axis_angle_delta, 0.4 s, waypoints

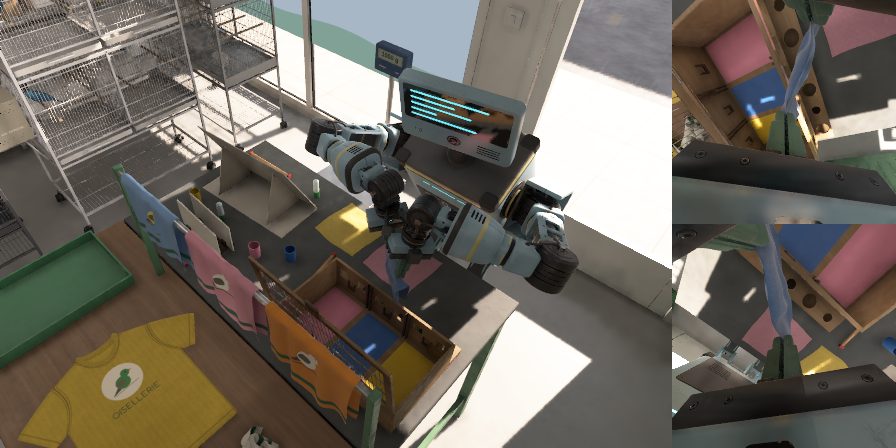R 433 -5 239, -9 9 -99, 78 -62 -13, 2. L 502 88 240, 19 -7 -98, -78 60 -19, 2. Base. Camera 1199 510 1242, -51 -48 -72, -69 73 0

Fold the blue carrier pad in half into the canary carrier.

right position: 2.3 0.3 0.0; rotation: 0.06 0.07 -1.00 11.8; gripper: 0.5
left position: 4.0 -1.3 0.0; rotation: -0.01 -0.27 -0.96 11.8; gripper: 0.0
base: 0.0 0.0 0.0
